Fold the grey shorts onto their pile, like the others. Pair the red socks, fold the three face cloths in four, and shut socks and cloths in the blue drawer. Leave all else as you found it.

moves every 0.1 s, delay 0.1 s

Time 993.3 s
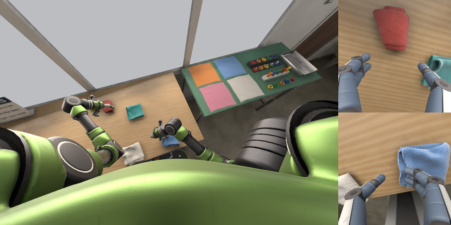C566 R482701295493600499599507511041t500471645i512528646m488529646e568654241 L378694342495599516591498540104t500561646i512440647m488440647e424653264 E495566

L485507527494493498500
L484508530494492498500
L484509530494492497500
L484509529494491497500
L485512527494492497500
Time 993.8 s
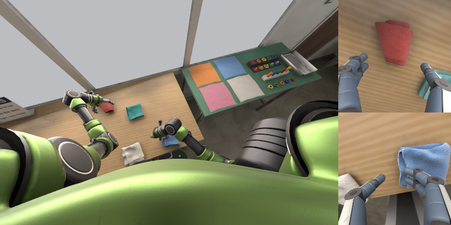C566 R482701295493600499599507511041t500471645i512528646m488529646e568654240 L372697352497600508587499549116t500567646i512434647m488434647e416648273 E495566

L487517524495493498500
L490524518496495499500
L493529512
L496532507498498500500
L498531504
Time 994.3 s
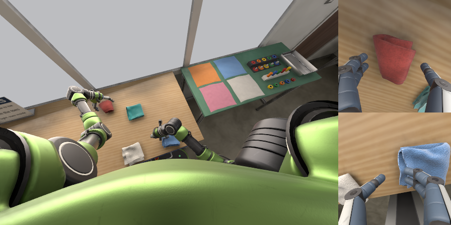C566 R482701294493600499599507511041t500471645i512528646m488529646e568654240 L367706361500600501583500556116t500567646i512434647m488434647e409641284 E495566

L499523502
hold
hold
hold
hold
